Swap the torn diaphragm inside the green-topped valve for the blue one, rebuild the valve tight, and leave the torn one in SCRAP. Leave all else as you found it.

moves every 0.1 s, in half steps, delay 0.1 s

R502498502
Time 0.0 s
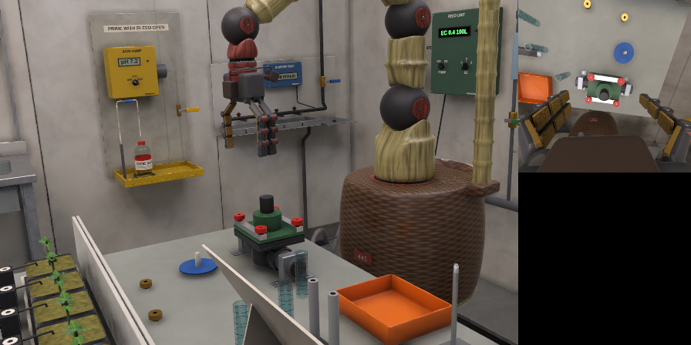C513 R491554548499600500439500579132e573435589

R516492509500504500500
R539484523500512500500
R562474536500520500500
R580468545500524500500
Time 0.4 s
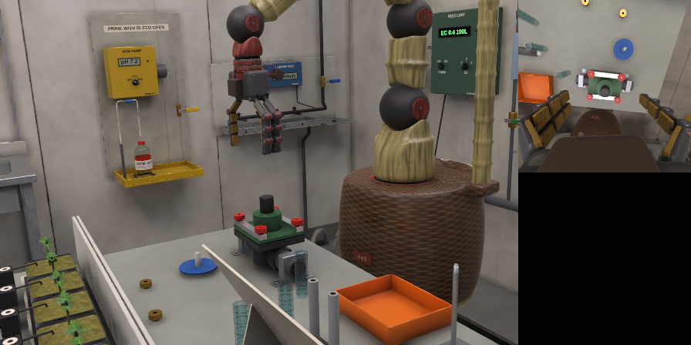C513 R494553549499600500442500581132e577434591

R574470542500524498500
R555478532502518498500
R528488517502510498500
R509496506
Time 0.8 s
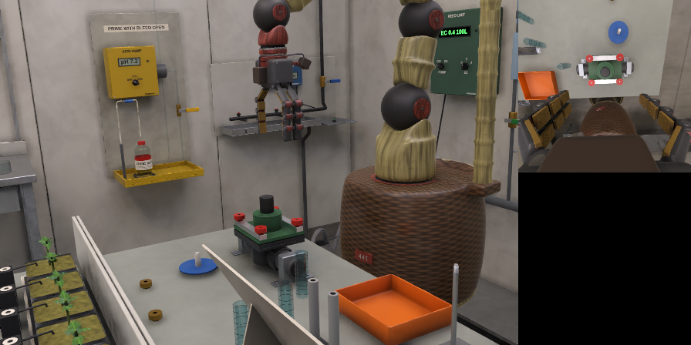C513 R508548557499600500455500589132e591432599

hold
hold
hold
hold
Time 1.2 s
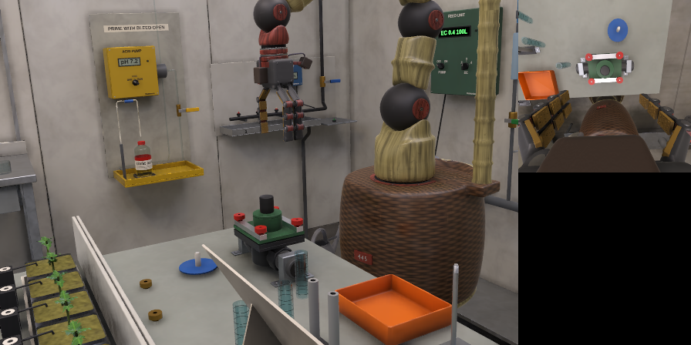C513 R509548557500600500456500590132e592432599

hold
hold
hold
hold
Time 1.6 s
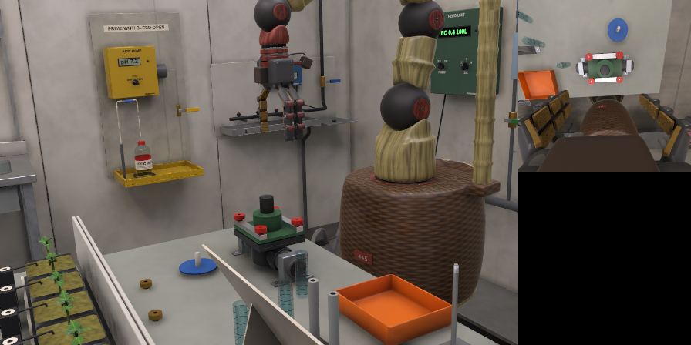C513 R509548557500600500456500590132e592432599

hold
R503494504
hold
hold
R501498504
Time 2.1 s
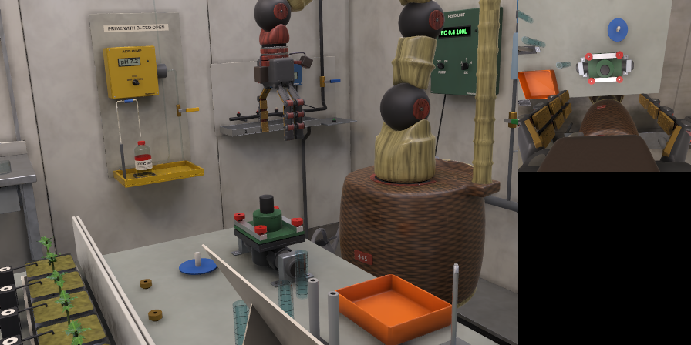C513 R509547557500600500456500590132e593431599

hold
R500498502500500500486
R504506497500520500500
R509522492500550500473
R512534487500572500500
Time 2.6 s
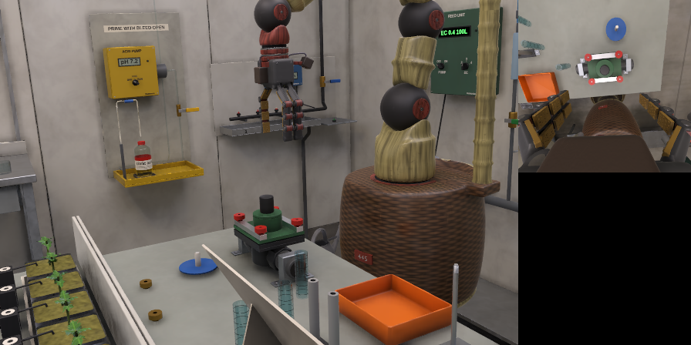C513 R509549557500600500464500593131e592432599

R513538485500578500461
R514536487500578500500
R514536487500578502462
R514536487500580502500
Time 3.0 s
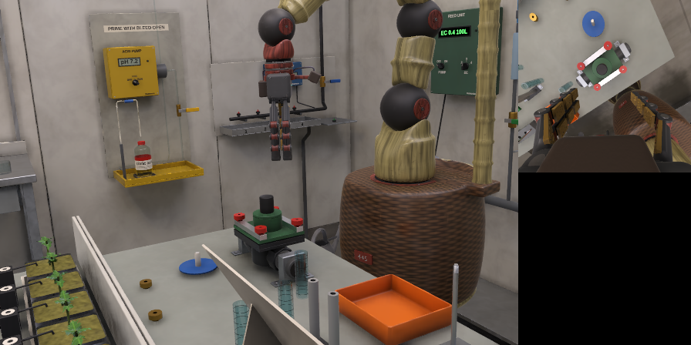C513 R511556554500600500511499599106e589432597

R513536485498580500467
R513536485498580500500
R514538487500578500472
R512538487500578500500
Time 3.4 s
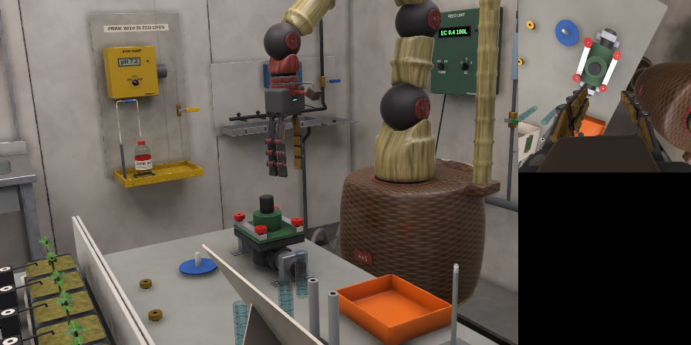C513 R514565550500600500567500574064e586433595

R510538488500580502480
R510538490500582502500
R509540492498584500500
R507546494498594500500
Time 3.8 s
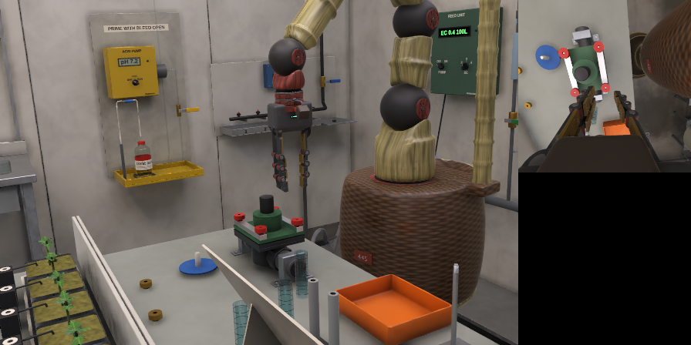C513 R516573547500600501596500527040e582435591

R507556496500608500500
R505562497500614502500
R502562500500608502500
R502552502500578502500
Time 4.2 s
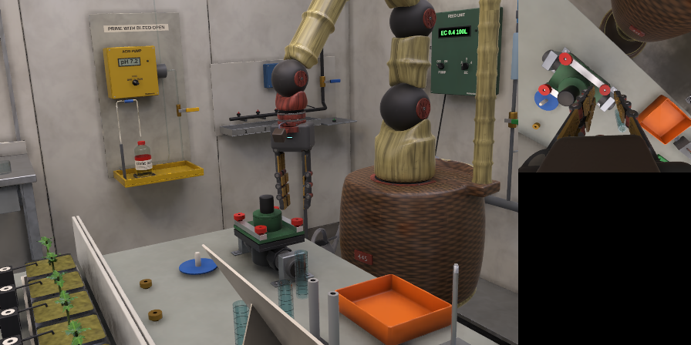C513 R517585546500600500589500455040e575438586

R503542504500540500475
R502526502
hold
R501500504
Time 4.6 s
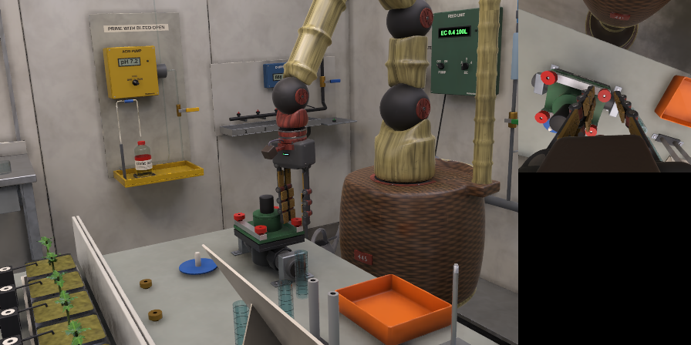C513 R517593546501600501575500433040e569441582

R501496504
hold
hold
hold
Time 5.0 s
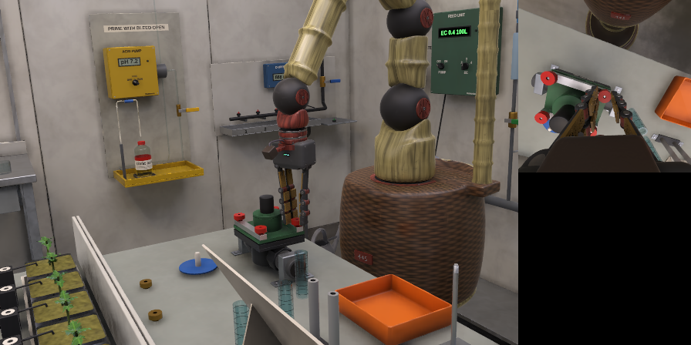C513 R517593546500600500575500434025e569441582

hold
hold
hold
hold
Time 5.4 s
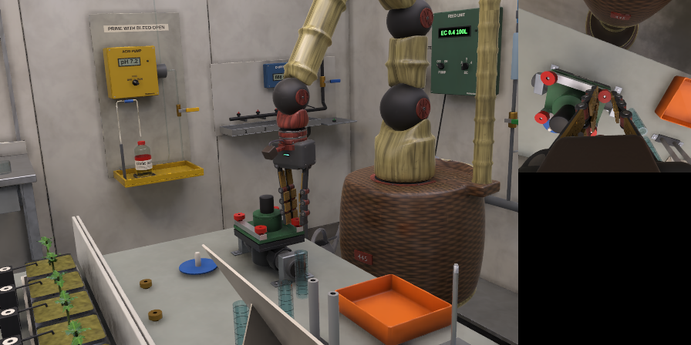C513 R517593546500600500575500434025e569441582

R500496500498450500500
R500496500498400500500
R500496500498372500500
R500496500498370498500
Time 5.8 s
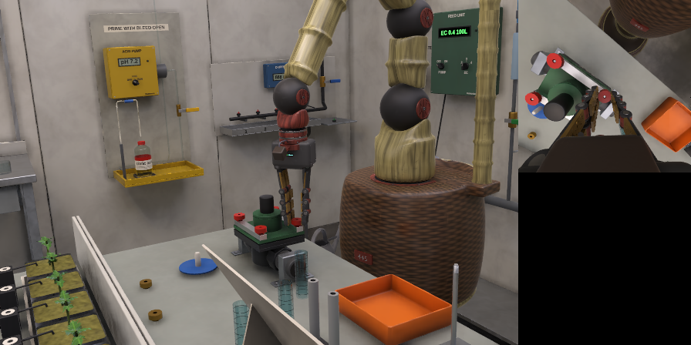C513 R517593546500600501596500471025e569441582

R500496500498370498500
R500496500498370498500
R500496500498370498500
R500496500498370498500
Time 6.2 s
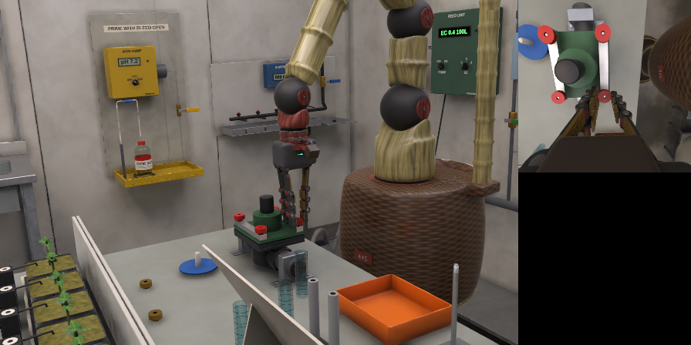C513 R517593546499600501583500556025e569441582

R500496500498372498500
R500496500500372498500
R500496500500370498500
R500496500500370498500
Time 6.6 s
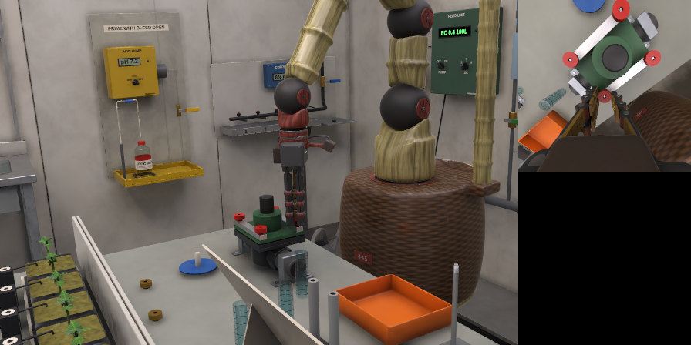C513 R517593546499600500509500600025e569441582

R500496498500370498500
R500496498500370498500
R500496500498370498500
R500496500498370498500
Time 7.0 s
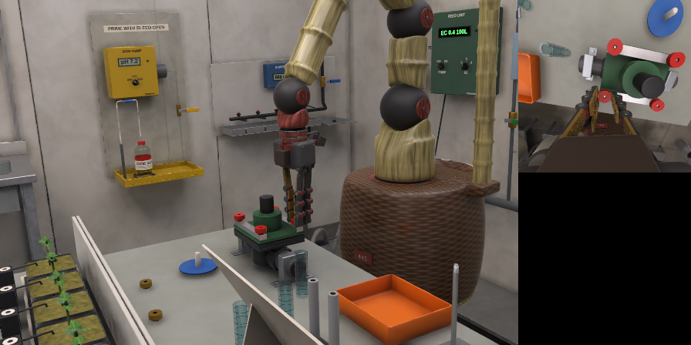C513 R517593546500600501428500569025e569441582

R500496500498370498500
R500496500498370498500
R500496500498370498500
R500496500498372498500
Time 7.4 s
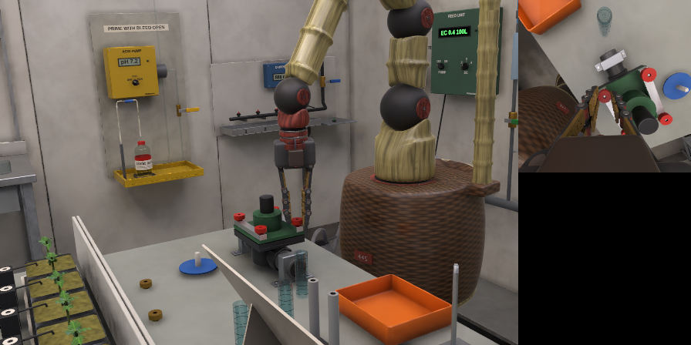C513 R517593546500600500401500487025e569441582

R500496500498372498500
R500496500500370498500
R500496500500370498500
R500496500500370498500
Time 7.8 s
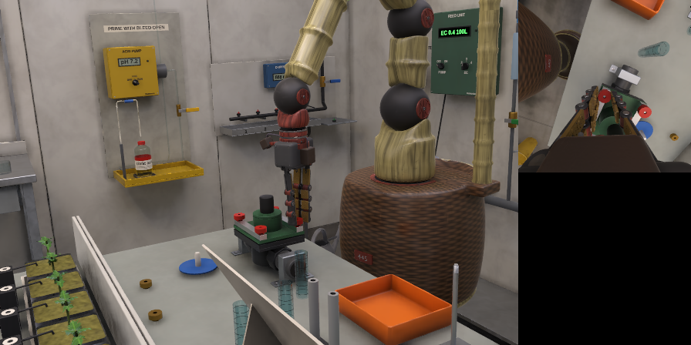C513 R517593546500600500448500415025e570441582

R500496500500370498500
R500496500498378498500
R500496500498420500500
R500496500498466500500
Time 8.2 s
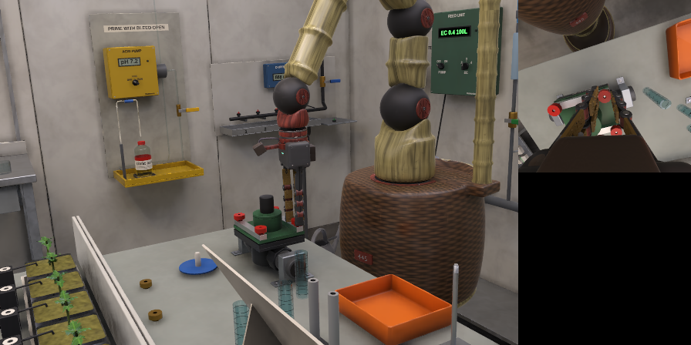C513 R517593546500600500529500404025e569441582

hold
hold
R500496500498500500510
R500496500500500500509
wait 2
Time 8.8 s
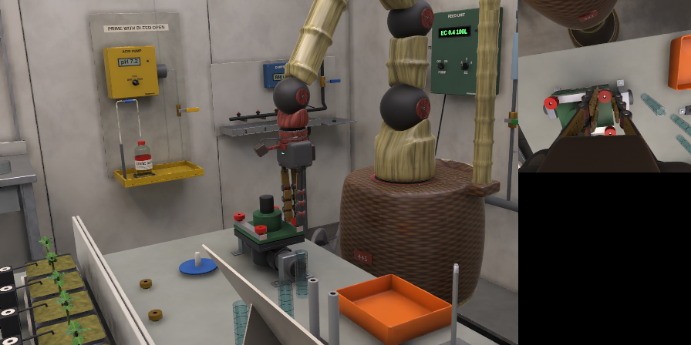C513 R517593546500600501536501407025e569441582

hold
hold
hold
hold
